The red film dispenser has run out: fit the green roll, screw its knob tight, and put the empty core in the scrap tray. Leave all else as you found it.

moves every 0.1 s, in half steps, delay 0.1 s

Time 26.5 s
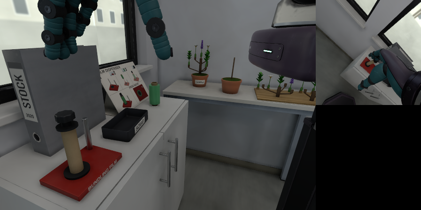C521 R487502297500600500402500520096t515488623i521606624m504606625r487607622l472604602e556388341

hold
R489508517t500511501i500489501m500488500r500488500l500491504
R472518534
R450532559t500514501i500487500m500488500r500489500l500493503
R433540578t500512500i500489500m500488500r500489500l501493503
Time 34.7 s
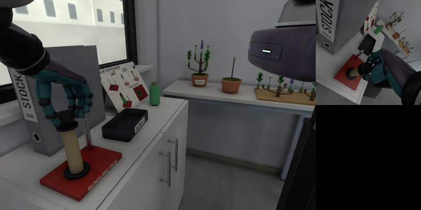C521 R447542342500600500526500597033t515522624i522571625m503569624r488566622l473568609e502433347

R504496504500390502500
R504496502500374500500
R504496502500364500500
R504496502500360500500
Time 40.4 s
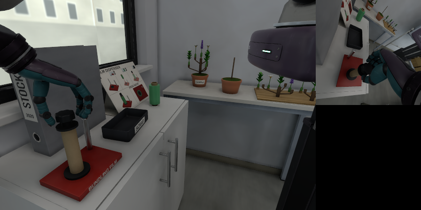C521 R447541342500600500570500571048t515515624i521578625m504578625r488578622l472580609e498441348

hold
R502498502
hold
Rt500507500i500493500m500493500r500492500l500493500
R502498502500496502500t500512500i500488500m500488500r500487500l500488500
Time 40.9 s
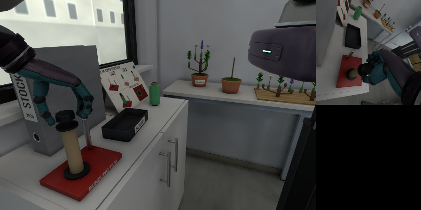C521 R447541342501600500572499569048t515516624i521578625m504578625r488578622l472580609e498442348

R502498502500488502500t500512500i500488500m500488500l500489500
R504498502500470500500t501503499i500501500m501503500r500499499l500498500
R504498502500448500500t502516496i499495498m501502499
R504498502500422500500t503529491i499488496m501498498l500503500
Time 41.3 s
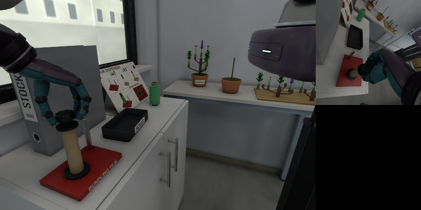C521 R447541342500600500565500576038t515519625i521572626m504571625r488568622l472570609e498441348

R504498502500400500500t502533489i499485495m500494497
R506496504500382500500t501534489i500482495m500492498r500499500l500499500
R506496504500370500500i500480495m500492498r500496500l500496500
R506496504502364500500e543422511
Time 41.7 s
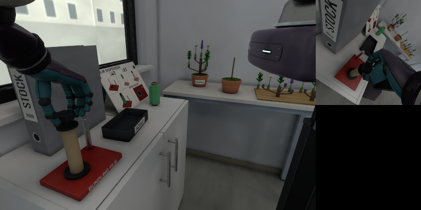C521 R447541342500600500516500599034t516522624i521571625m504571624r487569621l472571609e502432347

R506496504502362500500i499481495
R504496504502362500500
R504496504500362500500
R504496504500362500500
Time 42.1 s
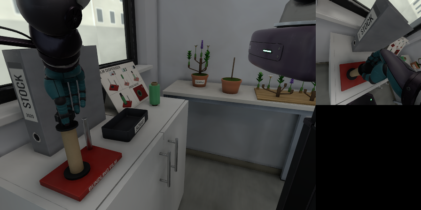C521 R447541342500600500444500583034t515522624i521571625m504570625r487566621l472568609e509420350

R504496504500362500500
R506498504500364500500
R508498505500364500500
R508498505500364500500
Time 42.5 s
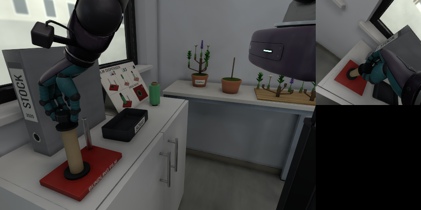C521 R447541342500600500402500521034t515522624i521571625m504570625r487566621l472568609e514414358

R506498504500364500500
R506498504500362500500
R504498506500362502500e507574633
R504498506500362502500
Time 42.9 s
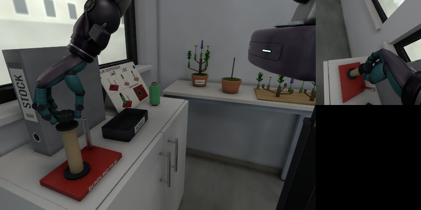C521 R447541342501600500415501448034t514523624i521571625m504571625r487566621l472568609e516418382

R504498506498362502500
R504498504498362500500
R504498504498362500500
R504498504500370500500
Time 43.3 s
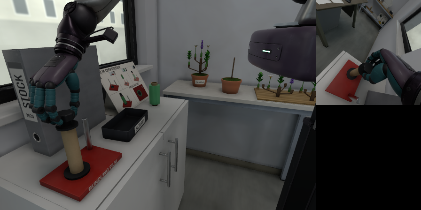C521 R447541342500600500475500403034t514523624i521572625m504571625r487566621l472568609e515431395

R504498504500382498500
R504494502500408498500
R504490502500432498500
R504490502500460500500
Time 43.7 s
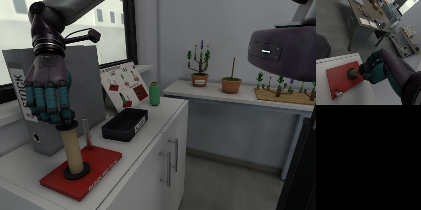C521 R447541342500600500537500407034t513523624i521572625m504572625r487566621l472568609e506443391

Rt504532489i499480494m501490497
hold
hold
hold
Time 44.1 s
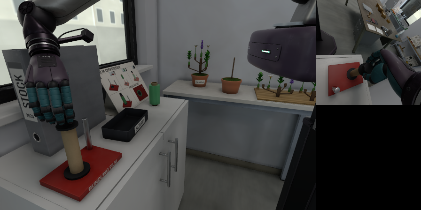C521 R447541343500600500549500413034t513523624i521572625m504572625r487566621l472568609e504446388

R504496500500506500500t502517496i500490498m500495499
R504498500500512500500t501500500i500499500m500499500
R504498502500530500500t500498500i500502500m500502500r500502500l500502500
R504500502500548500500t500497500i500504500m500504500r500505500l500505500
R502500502500576500500t501493500i500508500m500508500r500511500l500512500
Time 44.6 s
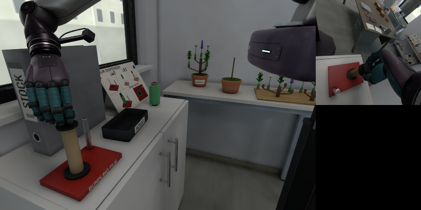C521 R447541342500600500544500410037t512520624i521573626m504573625r487566621l472568609e505445389

R502500502500598500500t502493500m500507500r500510500
R502498502500618500500t502496500i500502500m500502500
R502496502500628500500t502500500m500498500
R502496500500636500500i500498500
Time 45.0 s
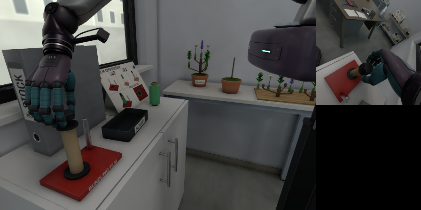C521 R447541342500600500497500400051t514514624i521580626m504580625r487578621l472580609e511437394

R502498502500638502500
R504498502500640502500t500501500
R504498502500638502500
R504498502500638502500e492428357
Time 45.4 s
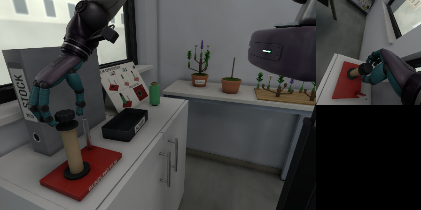C521 R447541342501600500429501429048t515515624i521578626m504578625r487578621l472580609e517424391

R502498504502638502500e488440325
R502496504504632502500
R502496506504626502500e492476327
R502494504504624502500e491496367
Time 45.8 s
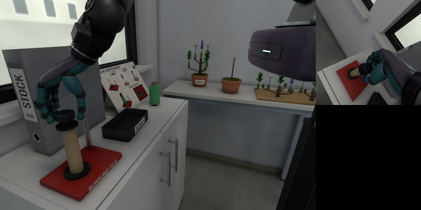C521 R447542342501600499400501497047t515515624i521578626m504578625r487578621l472580609e515414367

R504496504502628500500e481518419
R506498502502634498500
R510500501500638496500
R510502497500638496500
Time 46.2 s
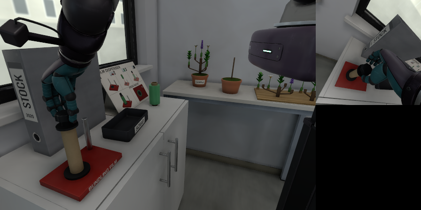C521 R446541343498600499422499563048t514515624i521578626m504578625r487578621l472580609e513415350

R510502497500638498500
R508502497500638498500t501502500
R506500496500638498500
R506500496498632498500t501501500
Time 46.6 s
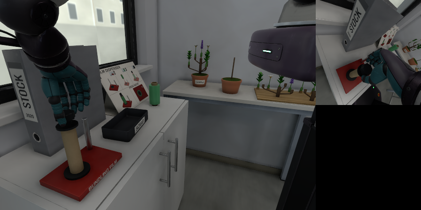C521 R447541343499600500488500599048t514515624i521578626m504578625r487578621l472580609e506425346

R504500496498624498500
R504498498498604498500
R504498500500580498500
R504498500500550498500
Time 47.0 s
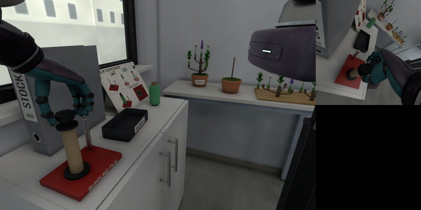C521 R447541343499600500555500584047t515516624i521578626m504578625r487578621l472580609e500437346

R502498500500526500500
hold
hold
hold
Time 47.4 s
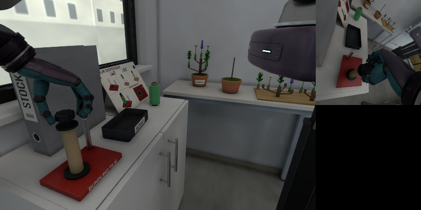C521 R447541342500600501572499569047t515516624i521578626m504578625r487578621l472580609e498441347

Rt500501500i500498500m500499500r500499500l500499500
R504500502500496500500t500512500i500487500m500488500r500488500l500488500
R504500502500490500500m500488500
R504498502500472500500t500501500i500493500m500494500r500490500l500491500
R504498502500452500500t500507498i499494498m500499499r500494500l500494500
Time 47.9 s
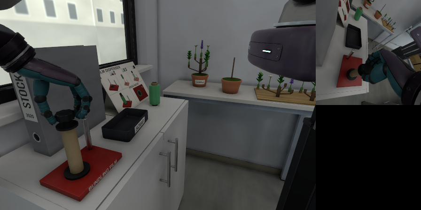C521 R447541342500600501571500570036t515519625i521570626m504570626r487569621l472571609e498441347

R502500500500424500500t501521495i499488497m500496498
R502498500500402500500t502534490i499483495m500493497
R504498500500384500500t502537488i499480494m500491497
R504498502500372500500i499479493r500499500
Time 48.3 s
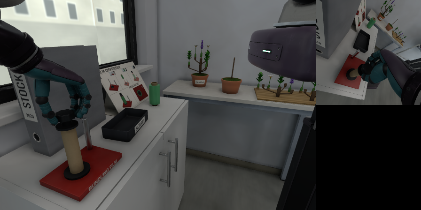C521 R447541343500600500542500591034t516520624i521570626m504569625r487563621l472565609e501435346

R504498502500366500500m501490497
R506498502500362500500i500478493
R506498502500362500500t501535488
R504498502500362500500
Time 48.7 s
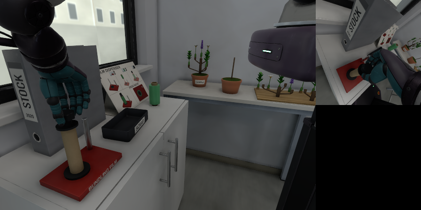C521 R447541342499600500471500596033t516521624i521570626m504569625r487562621l472565609e507423349

R504498502500364500500
R506498502500366500500
R508498503500368500500e525478582
R508498503500368500500t502534489i498480494e518498619
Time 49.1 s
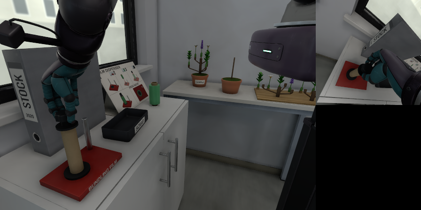C521 R447541342499600500413500549033t515521625i522569626m504569626r487562621l472565609e513415355

R508498503500366500500e516520653
R508498505500364500500
R508498505500364500500t501532489
R506498506500362500500e507568631
